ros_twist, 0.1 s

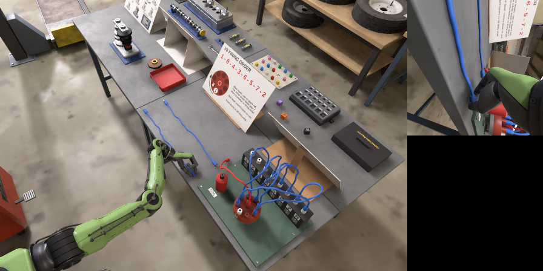R 239 -733 833, -79 -4 -62, 5 -100 0, 4, tips 15 33 125, 16 61 126, 7 44 74, -10 40 66. Base. Camera -380 -409 2113, 50 -31 -81, -53 -85 0

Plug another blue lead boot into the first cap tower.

twist: {linear: {x: 0.000, y: 0.000, z: 0.000}, angular: {x: 0.00, y: 0.00, z: 0.00}}
gripper: {position: 0.000}
thumb: {thumb_x: 0.031, thumb_y: 0.135, thumb_z: -0.101}
index: {index_x: 0.042, index_y: -0.124, index_z: -0.112}
middle: {middle_x: 0.000, middle_y: 0.000, middle_z: 0.000}
ring: {ring_x: 0.000, ring_y: 0.000, ring_z: 0.000}
cmd_vel: {linear: {x: 0.000, y: 0.000}, angular: {z: 0.00}}
